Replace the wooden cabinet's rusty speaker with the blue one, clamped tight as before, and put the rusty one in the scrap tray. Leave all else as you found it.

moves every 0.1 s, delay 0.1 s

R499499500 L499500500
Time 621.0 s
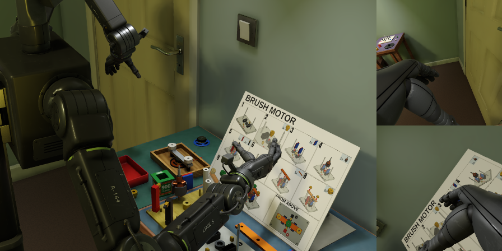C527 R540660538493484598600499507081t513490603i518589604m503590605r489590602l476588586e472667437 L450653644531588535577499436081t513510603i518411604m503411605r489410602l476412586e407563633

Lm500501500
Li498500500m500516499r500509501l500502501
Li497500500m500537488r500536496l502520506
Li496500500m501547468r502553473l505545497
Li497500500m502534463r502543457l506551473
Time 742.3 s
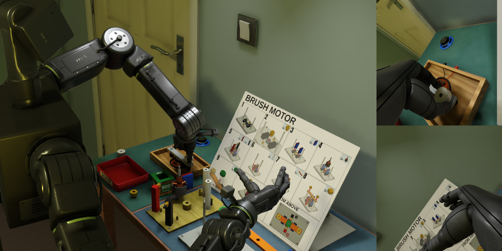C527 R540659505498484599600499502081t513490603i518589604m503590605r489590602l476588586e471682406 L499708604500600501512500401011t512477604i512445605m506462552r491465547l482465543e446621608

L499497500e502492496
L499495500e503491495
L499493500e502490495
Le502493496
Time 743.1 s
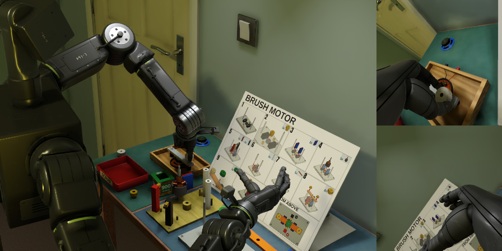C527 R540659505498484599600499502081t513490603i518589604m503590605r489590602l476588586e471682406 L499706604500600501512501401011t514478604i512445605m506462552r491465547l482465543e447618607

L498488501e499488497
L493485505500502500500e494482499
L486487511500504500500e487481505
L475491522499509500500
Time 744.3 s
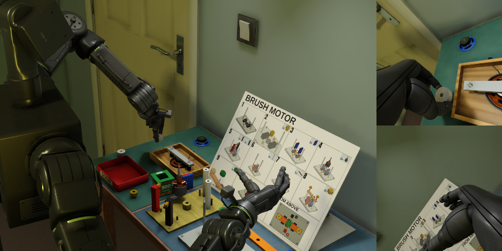C527 R540659505498484599600499502081t513490603i518589604m503590605r489590602l476588586e471682406 L473702628500600500471500404011t514478604i513445605m506462552r491465547l482465543e410615626

L475533521501515500500e454541508
L485534512501511500500e475532504
L492529506501508500500e488523502
L497522502e498517501
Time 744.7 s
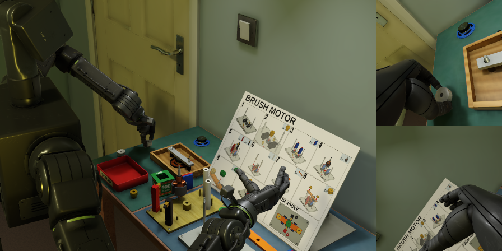C527 R540659505498484599600499502081t513490603i518589604m503590605r489590602l476588586e471682406 L465712635499600500455500411011t514478604i513445605m506462552r491465547l482465543e392628630

L498516500e499512501
L499512500e500510501
L499508499
L499505499t500482494r500499500
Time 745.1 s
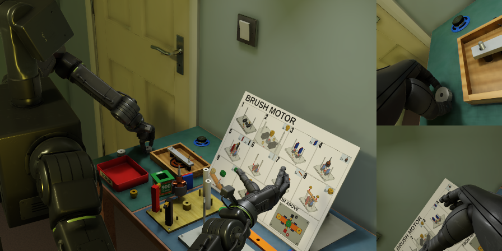C527 R540659505498484599600499502081t513490603i518589604m503590605r489590602l476588586e471682406 L465718635499600500453500412011t514478604i513445605m506462552r491465547l482465543e391633630

hold
hold
hold
Lt500491498i502510498
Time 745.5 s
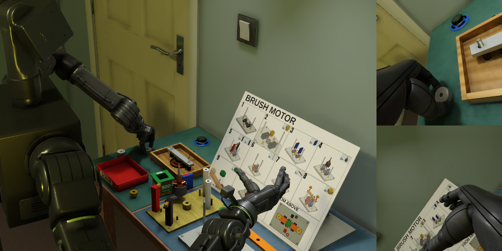C527 R540659505498484599600499502081t513490603i518589604m503590605r489590602l476588586e471682406 L465718635500600501453500412011t513477604i512445605m506462552r492464547l482465543e391634630

Lt501500500i500501500
Lt500501500i500499500e498503501
Lt500501500i500499500
Lt500502500i500498500
Lt500502500i500498500
Lt499509500i500491500m500501504r500500501l500501503
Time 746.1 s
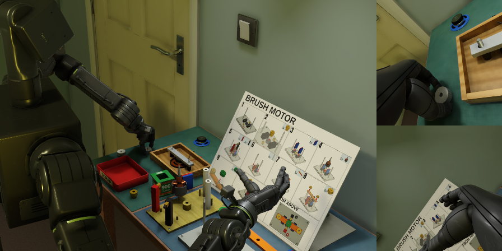C527 R540659505498484599600499502081t513490603i518589604m503590605r489590602l476588586e471682406 L465718635500600500453500412015t514480604i512443606m506462552r492464547l482465543e391635630

Lt499507500i500489499m500501505r500502505
Li500490499m500500505r500501504l500502505
Lt500501500i500496499m499500505
L500499500i500501500m499500505r500500502l500500502
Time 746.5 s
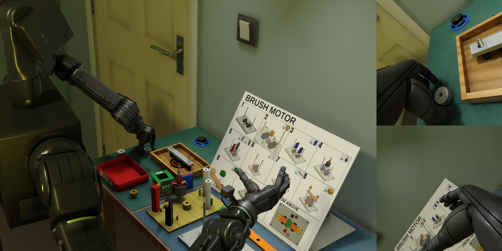C527 R540659505498484599600499502081t513490603i518589604m503590605r489590602l476588586e471682406 L465719635500600500453500412025t513487604i512434605m506464556r492466550l482466545e391635630

Li500503501l501500501
Re500500500 L500495500m500500502r500500502l501500501e495504500
L499488499r500500502l500500501e490505499
L499481499499501499500l500500502e484506498
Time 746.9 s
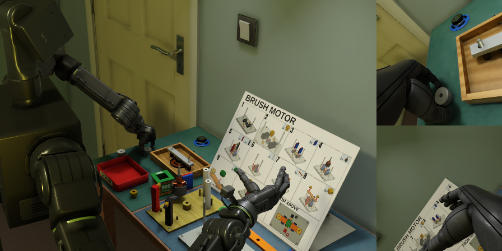C527 R540659505498484599600499502081t513490603i518589604m503590605r489590602l476588586e471682406 L465718635499600500453500412026t513487604i512434605m505464562r492466553l482467548e391635630

L500476499498503497500r500500502e479503498
L504470496497506494500
L510465491495510491500
L517466485492513488500
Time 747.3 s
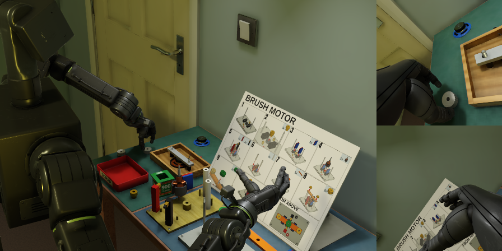C527 R540659505498484599600499502081t513490603i518589604m503590605r489590602l476588586e471682406 L465712635502600499450500413026t513487604i512434605m505464562r492466555l482467550e384636629

L524473480491515487500
L529483476489516486500
L532492474489516486500
L534497473488516487500
